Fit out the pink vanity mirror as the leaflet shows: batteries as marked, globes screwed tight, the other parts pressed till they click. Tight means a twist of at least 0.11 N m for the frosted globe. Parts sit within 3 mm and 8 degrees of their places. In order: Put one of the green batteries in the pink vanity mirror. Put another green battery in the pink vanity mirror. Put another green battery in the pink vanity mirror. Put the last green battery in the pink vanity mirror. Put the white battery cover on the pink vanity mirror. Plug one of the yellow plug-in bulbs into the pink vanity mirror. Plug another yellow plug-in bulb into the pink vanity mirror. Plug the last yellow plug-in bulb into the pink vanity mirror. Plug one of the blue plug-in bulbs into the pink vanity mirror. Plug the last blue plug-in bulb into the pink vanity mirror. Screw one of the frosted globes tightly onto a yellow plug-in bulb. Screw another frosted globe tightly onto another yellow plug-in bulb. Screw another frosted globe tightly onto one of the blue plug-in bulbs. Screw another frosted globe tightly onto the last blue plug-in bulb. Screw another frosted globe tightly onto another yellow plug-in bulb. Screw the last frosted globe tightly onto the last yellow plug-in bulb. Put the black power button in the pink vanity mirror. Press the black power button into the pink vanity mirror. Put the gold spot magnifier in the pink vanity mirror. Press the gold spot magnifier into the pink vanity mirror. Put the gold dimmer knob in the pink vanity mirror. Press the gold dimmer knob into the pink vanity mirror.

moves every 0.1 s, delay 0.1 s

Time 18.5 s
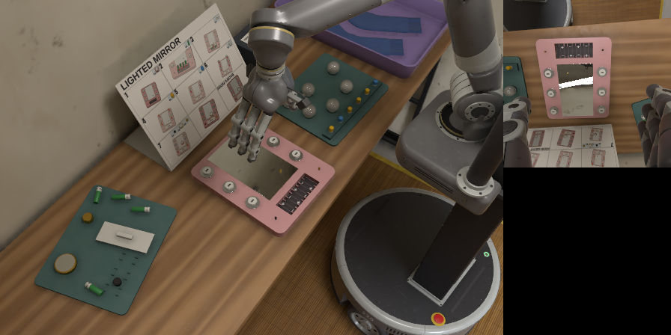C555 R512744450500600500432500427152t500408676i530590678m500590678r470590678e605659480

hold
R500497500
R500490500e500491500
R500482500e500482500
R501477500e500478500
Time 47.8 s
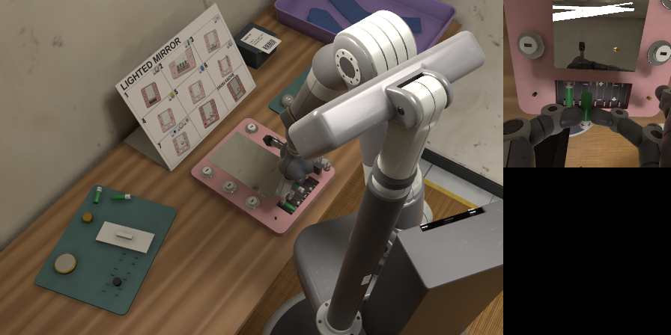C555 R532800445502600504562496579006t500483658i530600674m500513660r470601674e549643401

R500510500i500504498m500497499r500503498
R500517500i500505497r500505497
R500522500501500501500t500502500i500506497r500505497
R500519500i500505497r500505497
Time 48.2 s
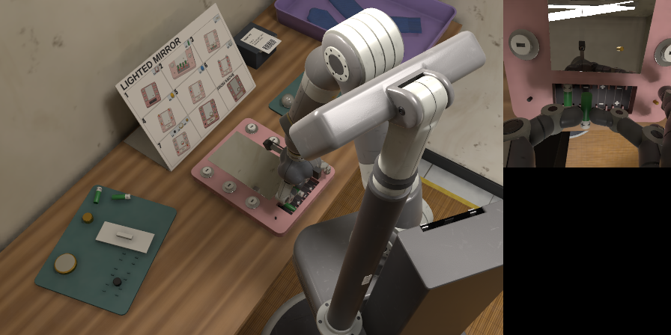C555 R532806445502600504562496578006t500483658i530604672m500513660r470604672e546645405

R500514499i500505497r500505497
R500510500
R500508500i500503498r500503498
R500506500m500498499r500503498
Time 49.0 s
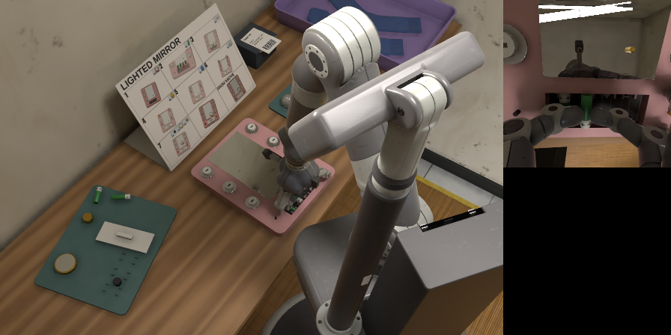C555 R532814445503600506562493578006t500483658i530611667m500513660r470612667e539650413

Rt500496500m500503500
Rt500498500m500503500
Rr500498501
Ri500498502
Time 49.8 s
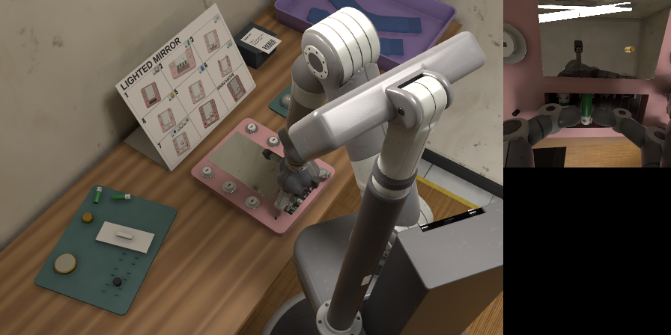C555 R532814445503600507562493578012t500480658i530610668m500516660r470611667e539650412

Rt500499501i500498502
Ri500497502r500496503
Ri500499500
R500502500i500498501
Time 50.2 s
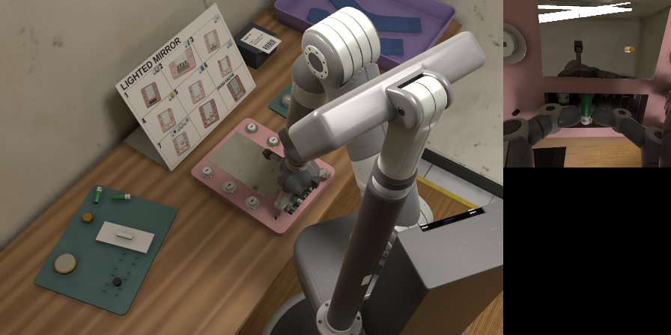C555 R532813445503600507562493578013t500480658i530610669m500516660r470611667e539650412

Ri500499500r500495503
R500499500i500497502r500496503
R500496500t500501500r500495503
R500491500
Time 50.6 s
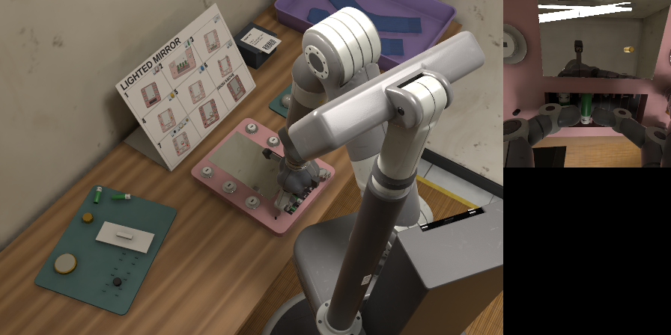C555 R532813445503600506562493578013t500480659i530610668m500516660r470610668e539650412

R499485499t500497500i500501499m500505500r500498501
R495474495499499500500i500509493r500509494
R489465490499498500500t500497500i500513491m500504500r500514490
R479461481500497500500t500499499i500512491r500514490
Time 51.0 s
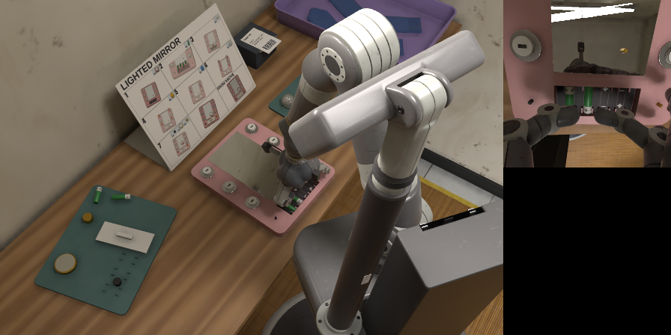C555 R530804443502600505562495579019t500478659i530612666m500520660r470611668e544646405

R470463474500495500500i500508493r500510492
R461471468500493499500i500503497
R455482465499493499500i500503497r500503497
R453492465499492499500i500503497
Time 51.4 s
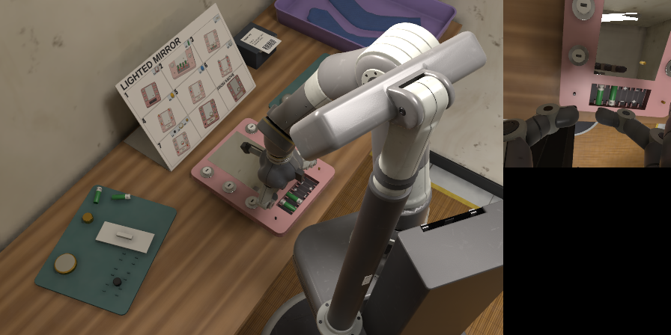C555 R516790431502600506555494583020t500477658i530619662m500521660r470624658e556640390

R452497467499492500500
R453500470499492500500i500503497r500504497
R453500474500492500500i500503497
R454501478500492500500r500503497
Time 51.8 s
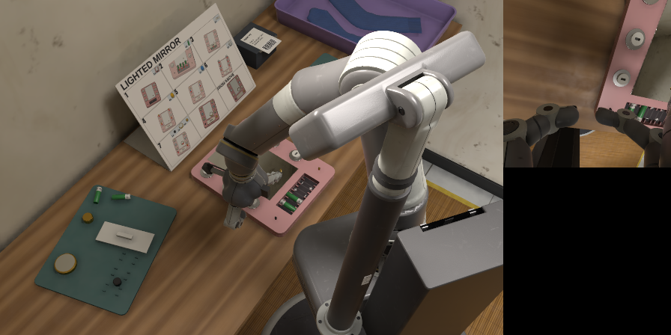C555 R496788418502600506545494589020t500477658i530617664m500521660r470623658e550641387

R454500483499492500500i500505496
R454500489499492501500
R454500494500492501500
R454500500500492501500i500505496
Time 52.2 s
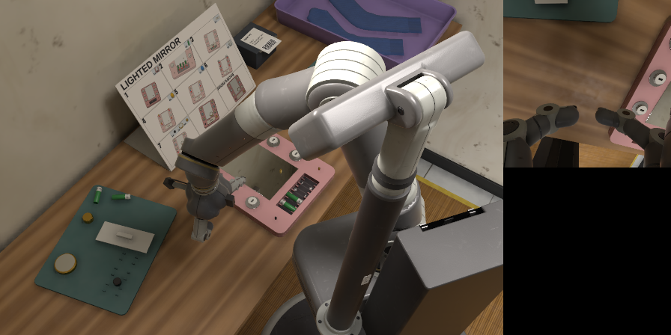C555 R476788411502600506534493594020t500477658i530620662m500521660r470625657e537645386

R455500506500492500500i500504496
R455500511500492500500
R455500515500492501500i500504496
R456500521500493501500
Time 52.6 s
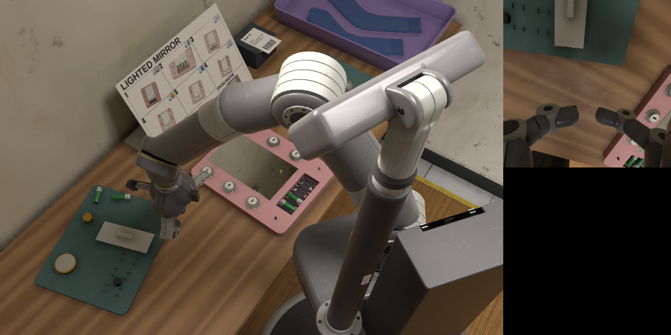C555 R455788414502600507521493597020t500477658i530620661m500521660r470625657e524651387

R456500526500493501500
R456500530501492501500
R456500534501492501500
R456500537500492500500
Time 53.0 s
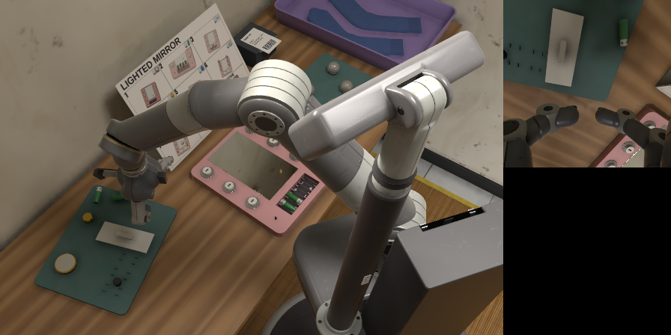C555 R435788426501600507510493599020t500477658i530621660m500521660r470625657e512661393

R457500538500493500500
R462501535501494501500
R468502530501494502500i500505496
R478512522501496501500
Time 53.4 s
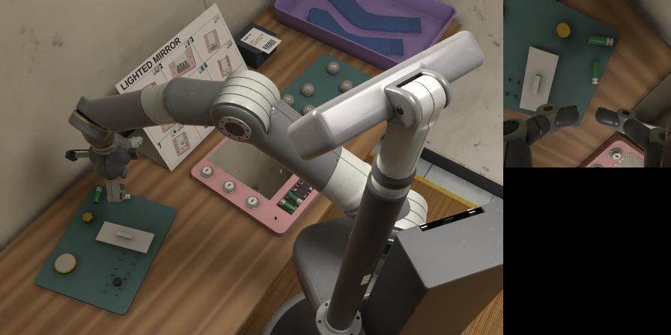C555 R417789442501600507499493600020t500477658i530621660m500521660r470625657e500675403

R486522514501498501500i500503497
R493517506
R499505502
R501499500500500501500
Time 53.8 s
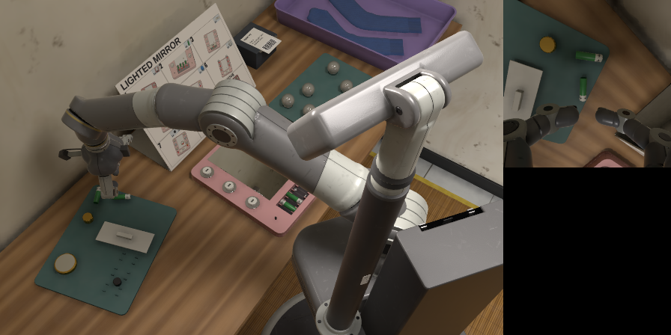C555 R412795447500600508496492600020t500477658i530625657m500521660r470625657e494685407

hold
hold
R501506500
R501512500501500500500
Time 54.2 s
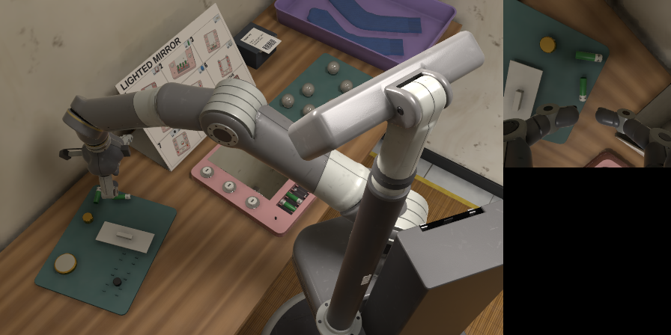C555 R412795447500600508496492600020t500477658i530625657m500521660r470625657e495684407

R500521500501499500500
R500527499502499500500
R500531500
R500531499
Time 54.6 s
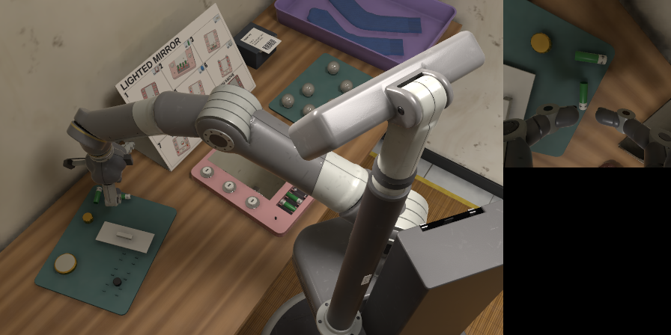C555 R412806447500600510495490599020t500477658i530625657m500521660r470625657e492688407

R500524500
R500515500t500504500m500495500
R500509500t500505500
R500506500m500495499
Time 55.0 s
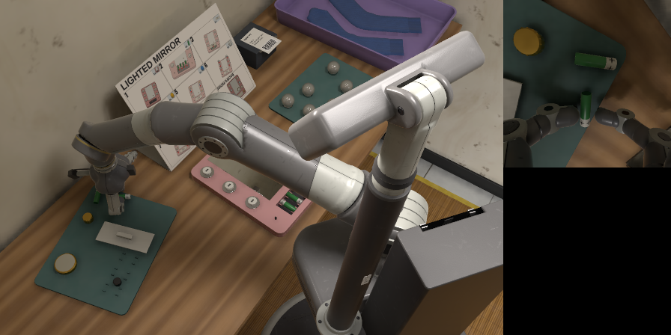C555 R412815447500599510495490599014t500480658i530625657m500518661r470625657e489694408

R500503500t500504500m500494499
Rt500503500m500495500
Rt500503500m500495500
Rt500500499i500499501m500499499r500499501
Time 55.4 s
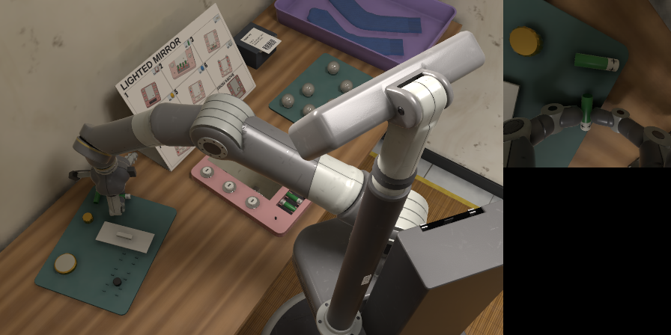C555 R412816447500599510495490599008t500483658i530625657m500514660r470625657e489695408

Rt500501498i500493506m500496497r500493506
hold
Rt500503499i500492506m500495498r500493506
R501497500i500492506r500492506
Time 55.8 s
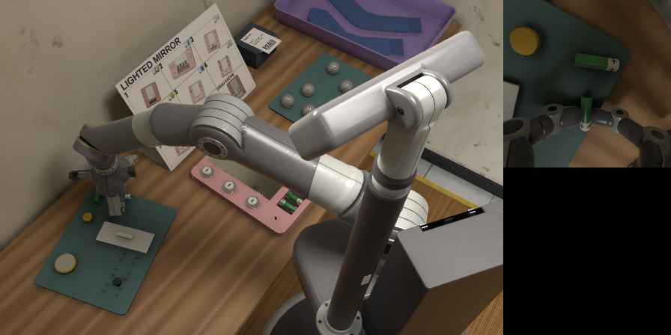C555 R412816447500599510495490599007t500482657i530619662m500513659r470619661e489695408

R501493500i500492506r500492506
R500490500i500492505r500492506
R500486500t500504498i500492505r500492505
R500478500i500492505
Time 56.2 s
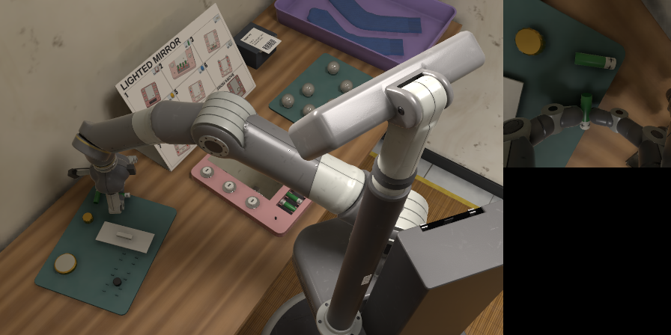C555 R412813447500599510495490599006t500483658i530609668m500513660r470611668e490693408

R501469500i500492504m500495498
R500461500i500494503r500495502
R500458500i500496502r500495503
R500457500
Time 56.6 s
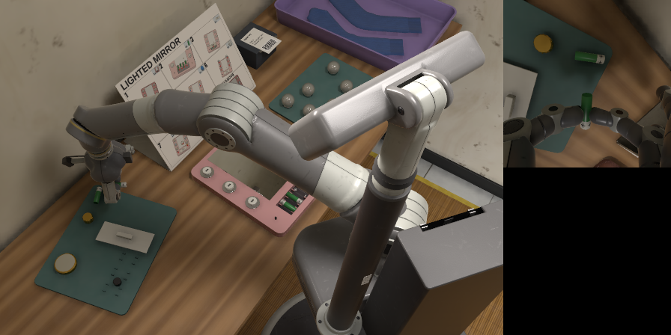C555 R412799447499599510495490599006t500483658i530601673m500513660r470603672e493686406

R500457500500500500500
R500457500
R501457500
R507458500500501499500
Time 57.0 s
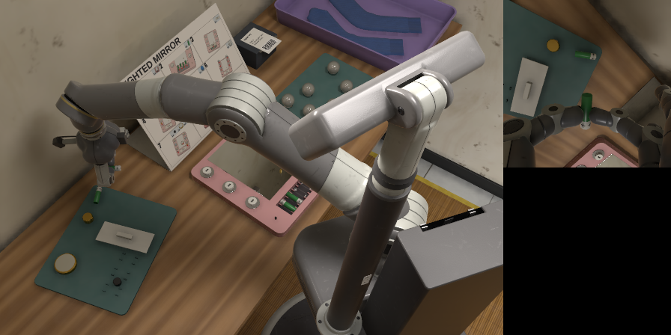C555 R412780447499599511495489599006t500483658i530600674m500513660r470601674e498678404

R515458501501502499500
R527461502501504500500
R538465503501506500500
R549474504501508499500
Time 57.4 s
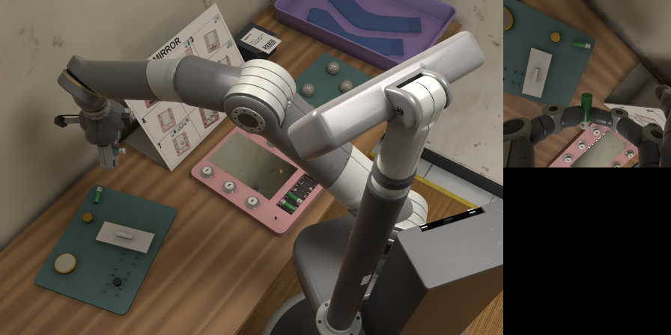C555 R421762448499599512500488599006t500483658i530600674m500513660r470601674e506668401

R556484504502509499500
R559493504502510499500
R560498504502510498500
R560500505502509498500
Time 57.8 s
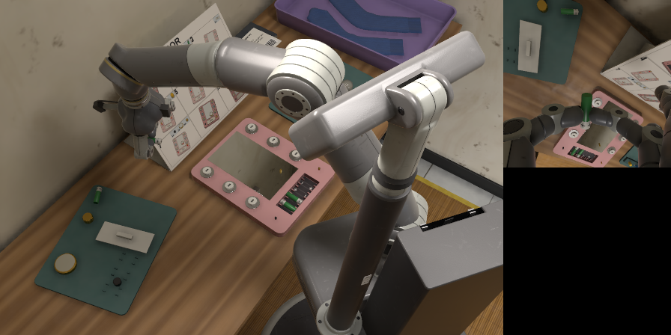C555 R445755449501599515513485598006t500483658i530600674m500512660r470601674e524653396

R559502504501509499500
R560505504501510499500
R560510504502510498500
R559518504502510498500
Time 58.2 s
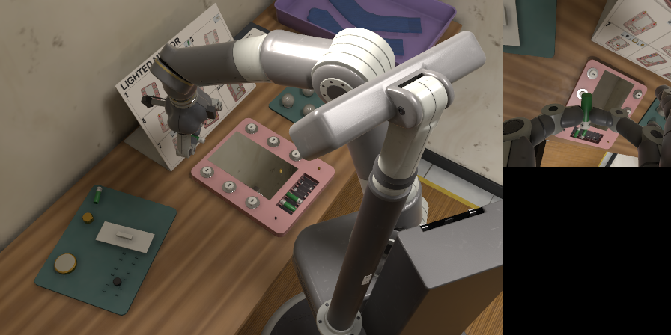C555 R471757451504598517527483595006t500483658i530600674m500512660r470601674e540644392

R559526504502510498500
R559534505502509498500
R558539504502509498500
R559541503502510498500
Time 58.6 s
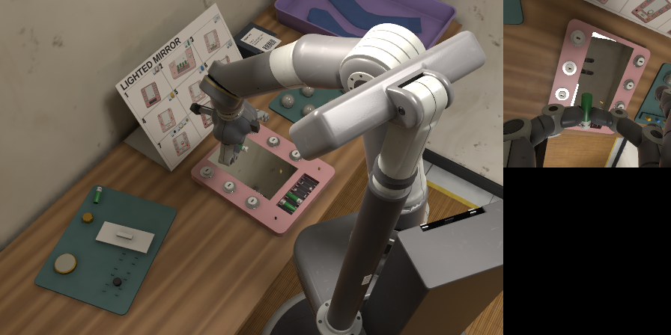C555 R497770454508598519540479589006t500483658i530600674m500512660r470601674e551641391

R559540504502510499500
R559540504502509499500
R557539504502509498500
R550535503502508498500
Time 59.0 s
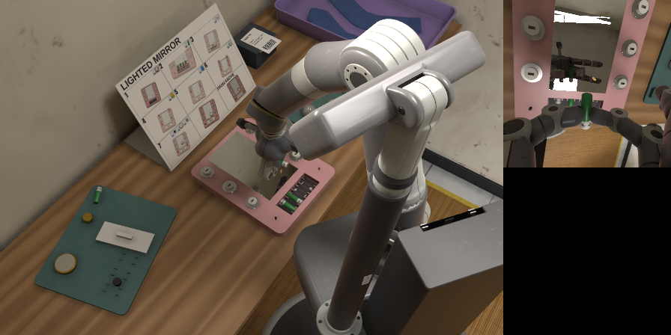C555 R524788455513597520552476582006t500483658i530600674m500512660r470601674e551641394

R542528502502507499500
R531520502501505500500
R519512502501503500500
R508506501
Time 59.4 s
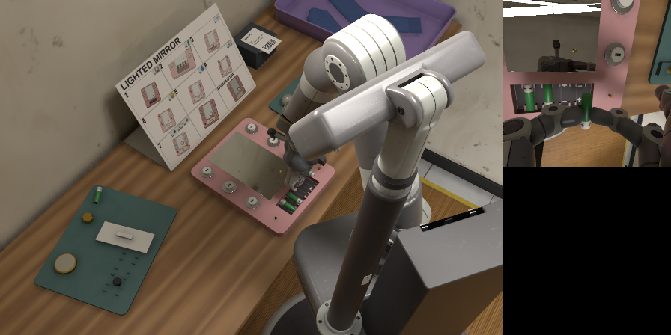C555 R540799456515597520560475576006t500483658i530600674m500513660r470601674e545644400

hold
hold
R500505500
R500512500t500502499i500502499r500501499
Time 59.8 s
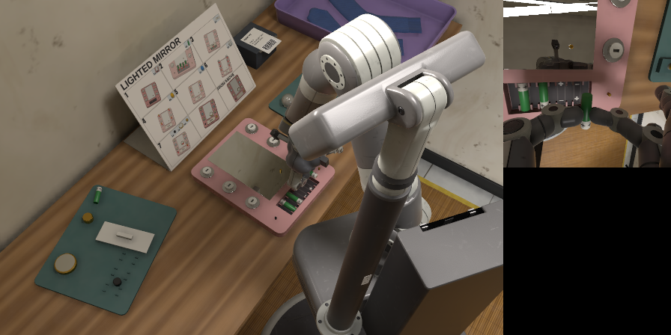C555 R541800457516597521560474576006t500483658i530600674m500513660r470601674e544645401

R500521500i500504498m500496497r500503498
R499526501i500505497r500505497
R500522501i500506497m500497498r500506497
R500514500t500502499i500506497r500505497
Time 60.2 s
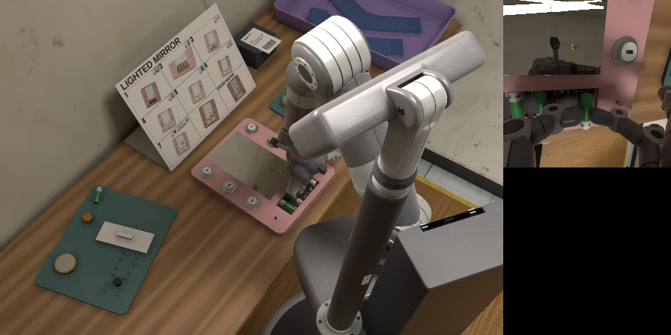C555 R541811457516597520560474576006t500483658i530605671m500513660r470605671e532652408

R500509499i500505497r500504497
R500508500i500503498r500504497
R500506500i500503498
R500504500t500501499i500502499m500498499r500502499
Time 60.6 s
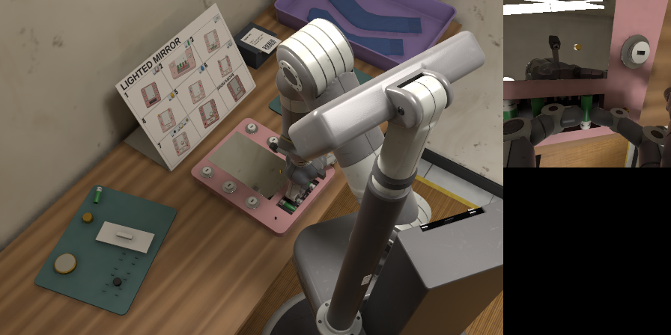C555 R541814457516597521560474576006t500483658i530609668m500513660r470609668e528654410

R500503500t500500499i500499500m500499500r500499501
Rt500499500i500498501m500501500r500498502
Rt500497501i500498501m500502500
Rt500496501m500503500
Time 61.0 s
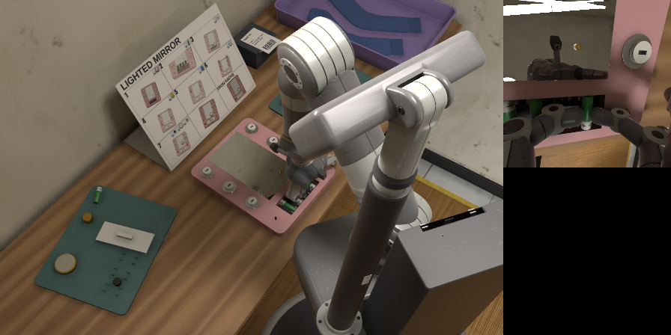C555 R541815457515597520560475576007t500484657i530609668m500514660r470610669e529654411

Rr500499500
Rt500495501
Rt500494501
Rt500494502
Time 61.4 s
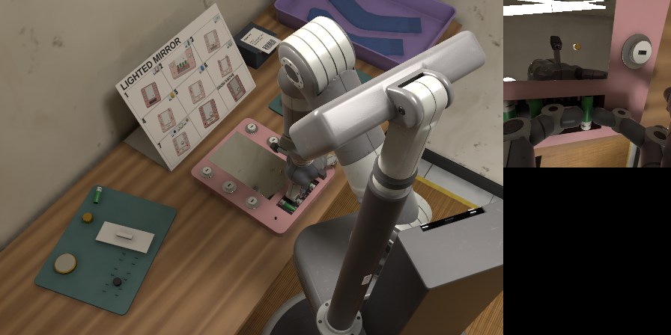C555 R541815457515597520560475576009t500483657i530609669m500515660r470608669e529654411

Rt500493502
Rt500493503m500502501
Rt500492503m500503501
Rt500492503
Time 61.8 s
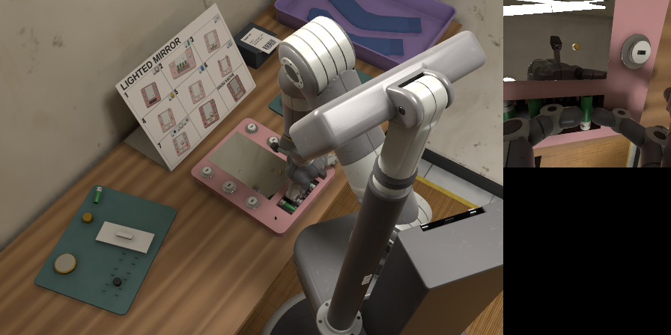C555 R542815457515597520560475576009t500482657i530609669m500515659r470608669e529654412

Rt500491503
hold
Rt500491504
Rm500503502
Rt500491504
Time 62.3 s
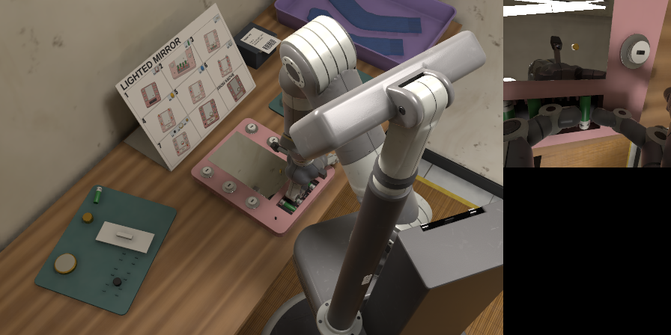C555 R542815457515597520560475576012t500481657i530609669m500516659r470608669e530654412

hold
hold
hold
hold
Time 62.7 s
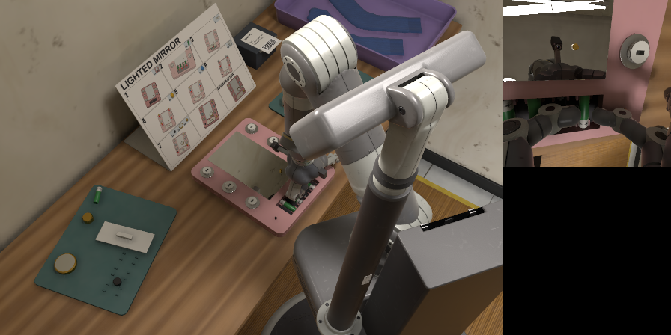C555 R542815457515597520560475576013t500480658i530609669m500516660r470608669e530654412

R498500498t500491503
R498496498
R499491498
R498486498t500489502i500503498m500504499r500503498
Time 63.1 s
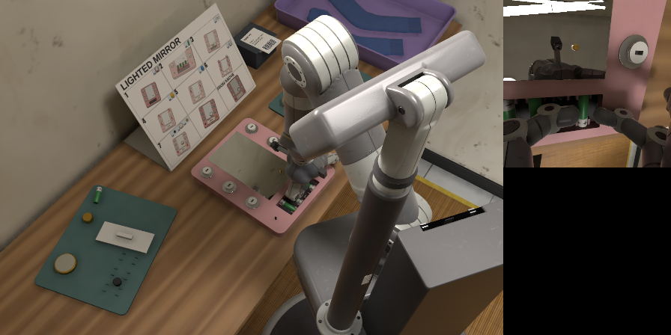C555 R541813457515597520560475576019t500476659i530609669m500518661r470608669e531652410

R493474499501496499500t500487500i500509494m500510499r500509494
R486463499500491500500t500495498i500511492r500512492
R474459498500485500500t500500498i500511492r500511492
R463461498499478500500i500508494r500508494
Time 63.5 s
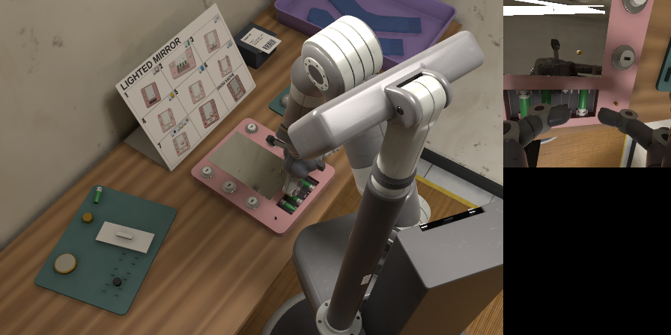C555 R538803456514597522555474580037t500466660i530616664m500526660r470616664e541646402

R450470498498471500500t500503499i500505496
R443480497498467500500i500502498r500504496
R440491497498465500500r500502498
R439497497498464500500i500502498
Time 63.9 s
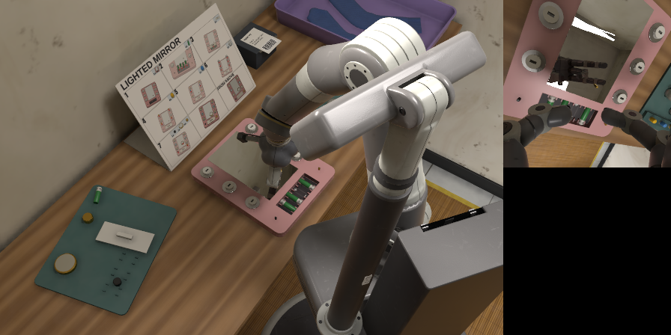C555 R518789455504597524518476595036t500469658i530623658m500528660r470623658e551641395

R439500497498464500500i500504496
R440500497498464500500
R440500497497464500500
R439500497497465500500
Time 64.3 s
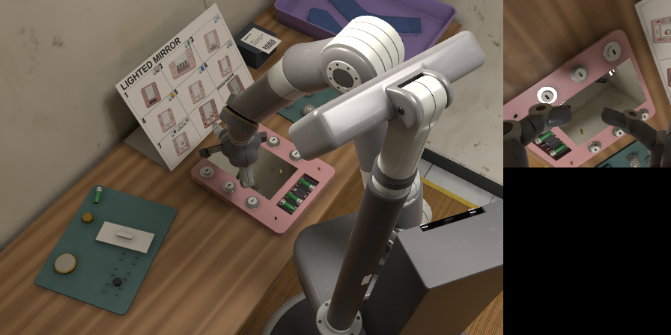C555 R491789453494598521465478591036t500469658i530622660m500528660r470624657e544644400

R439500498498465500500
R439500497498465500500
R439500497498464500500
R439500498499464500500
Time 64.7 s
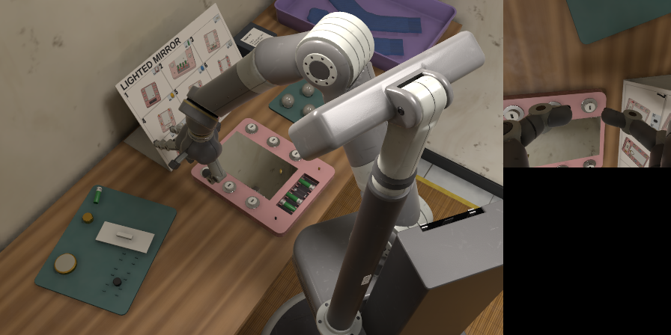C555 R464789452487598512423482561036t500469658i530622660m500528660r470624657e535651410

R439500499499465500500
R438500498499465500500
R439500498500465500500
R440500497500466499500
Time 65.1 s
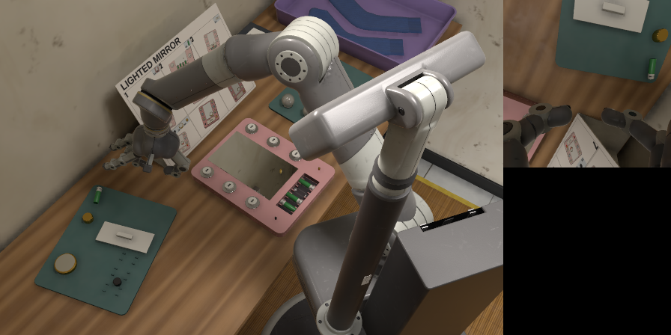C555 R436789450485599502402485511036t500469658i530622660m500528660r470624657e523663423

R444500497500468499500
R449501498500471500500
R454500498501474500500
R460499498501477500500
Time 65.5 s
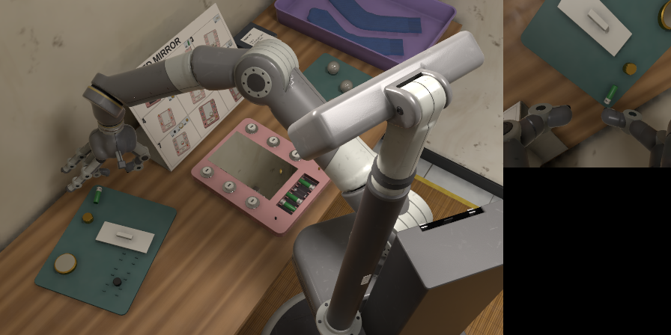C555 R412789449489599494408487463036t500469658i530622660m500528660r470624657e508682429

R465503498501480501500
R474514500501486501500
R483522500501491501500
R491515500501495501500
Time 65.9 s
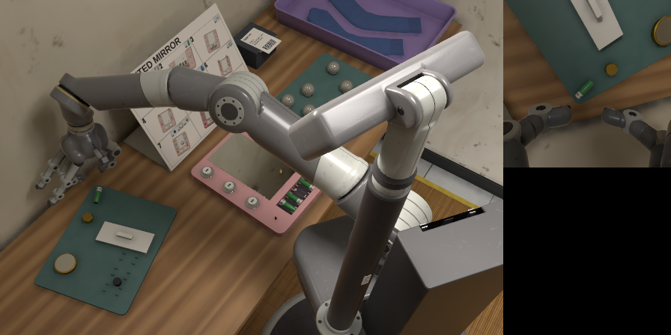C555 R397791448491599492423488437036t500469658i530622660m500528660r470624657e495700427

R497504501
hold
hold
R500506500
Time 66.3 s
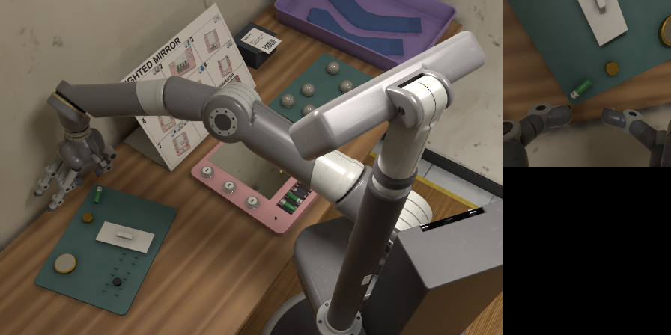C555 R394795448491599492426488434036t500469658i530622660m500528660r470624657e493705426

R501512500
R501520500500501499500
R501526501
R501531500
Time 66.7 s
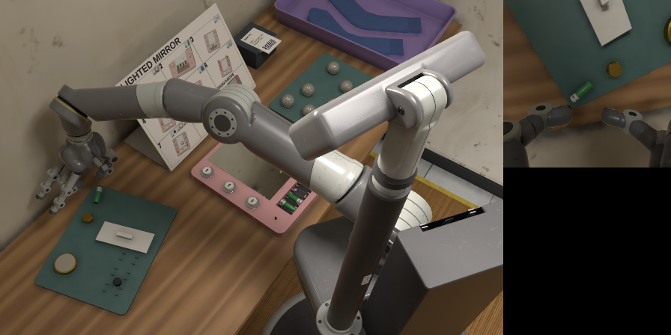C555 R395800448492599492426489434036t500469658i530622660m500528660r470624657e492707426

R501531500
R500524500
R499516500t500504500i500503497m500495500
R500509500t500505500
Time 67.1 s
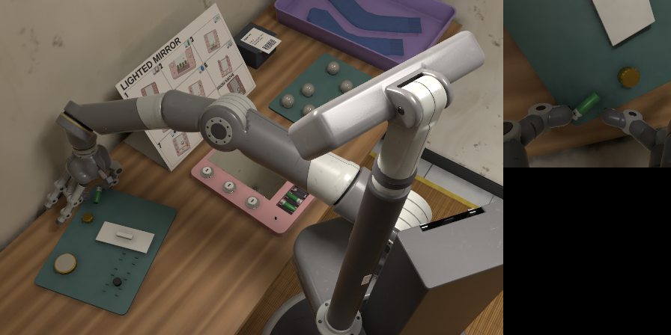C555 R395814448492599492425489434036t500469658i530622660m500528660r470624657e491715427

R501506500t500505500m500495500
R500503500t500504500m500495500
Rm500495500
Rt500503500m500495500
